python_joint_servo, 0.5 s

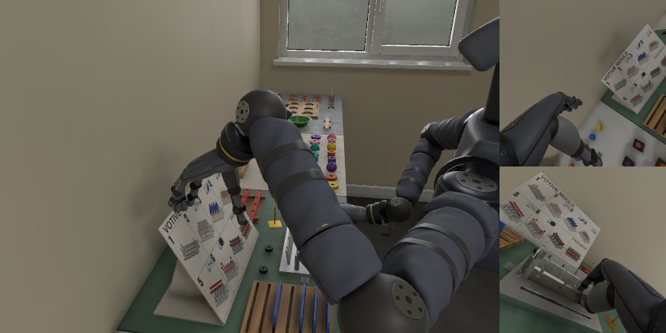R joints 52 55 -110 126 -39 -69 107, 437 -155 74, 53 10 -84, 82 19 54, 0, tips 14 38 124, 16 53 125, 6 44 64, -10 42 57, -22 41 52. L joints 96 85 -64 116 86 -87 30, 450 399 427, 0 0 -100, -100 0 0, 96, tips 15 12 123, 21 -106 124, 4 -106 125, -13 -107 122, -28 -104 102. Torso joints 753. Base. Camera 42 937 813, 48 -78 -41, -85 -52 -1
right.servo_j([0.899, 0.967, -1.926, 2.202, -0.676, -1.197, 1.862])
right.gripper.move(0.000)
right.move_thumb(0.014, 0.038, 0.124)
right.move_index(0.016, 0.053, 0.125)
right.move_middle(0.006, 0.044, 0.064)
right.move_ring(-0.010, 0.042, 0.057)
right.move_little(-0.022, 0.041, 0.052)
left.servo_j([1.682, 1.488, -1.110, 2.022, 1.502, -1.524, 0.526])
left.gripper.move(0.096)
left.move_thumb(0.015, 0.012, 0.123)
left.move_index(0.021, -0.106, 0.124)
left.move_middle(0.004, -0.106, 0.125)
left.move_ring(-0.013, -0.107, 0.122)
left.move_little(-0.028, -0.104, 0.102)
torso.move(0.753)
base.move(0.000, 0.000, 0.000)

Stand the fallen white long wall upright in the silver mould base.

right.servo_j([1.126, 0.988, -1.894, 2.255, -0.075, -1.048, 1.568])
right.move_thumb(0.015, 0.045, 0.122)
right.move_index(0.017, 0.046, 0.123)
right.move_ring(-0.010, 0.043, 0.058)
